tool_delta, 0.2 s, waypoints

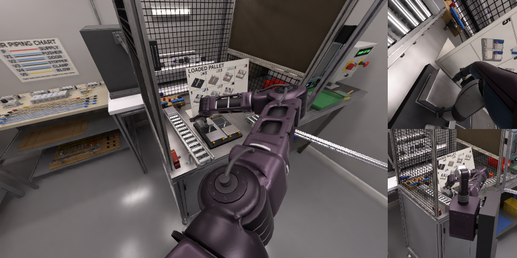R 61 464 553, 26 96 8, -26 -1 96, 36, tips 15 8 105, 14 75 105, 5 38 52, -8 35 47, -18 35 43. Base. Head -60 43. Camera 514, 0 68 73, 100 0 0

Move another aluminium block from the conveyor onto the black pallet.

R501500506500500499485t502533492i502465493m500500500r500499501l500500500 B500500500
